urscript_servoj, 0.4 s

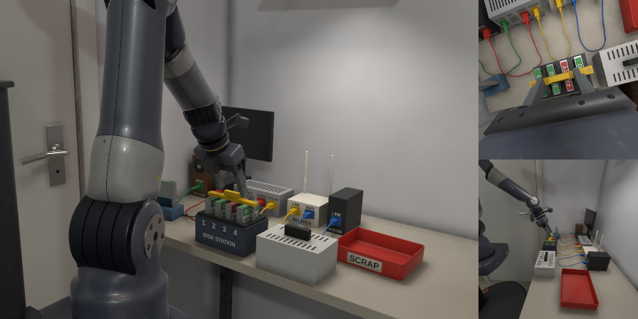R joints -18 18 106 -20 31 36, 498 106 148, 48 -2 -88, -4 -100 0, 58. Torso joints 445. Camera -370 -500 460, 81 54 -23, 56 -83 3
servoj([-0.3221, 0.3157, 1.8421, -0.3470, 0.5354, 0.6223])
rq_move(120)
set_torso([0.445])

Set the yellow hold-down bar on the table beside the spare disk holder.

servoj([-0.3181, 0.3384, 1.8406, -0.3579, 0.5119, 0.6328])
